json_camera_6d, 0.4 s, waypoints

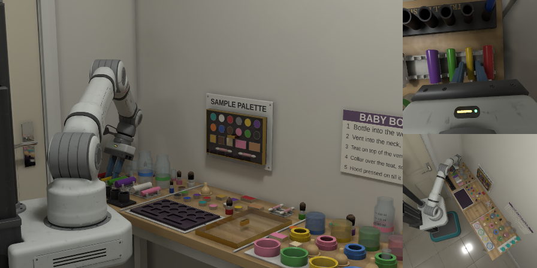R -318 150 2116, -29 95 -10, -73 -15 67, 25. Base. Camera 613, 0 -98 -21
{"arm": {"position": [-0.318, 0.150, 2.116], "rotation": [-0.625, -0.270, -0.732, -0.725, -0.146, 0.673], "gripper": 0.025}, "base": [0.000, 0.000, 0.000]}

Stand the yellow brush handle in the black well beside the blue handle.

{"arm": {"position": [-0.318, 0.150, 2.116], "rotation": [-0.626, -0.270, -0.732, -0.725, -0.146, 0.674], "gripper": 0.000}, "base": [0.000, 0.000, 0.000]}
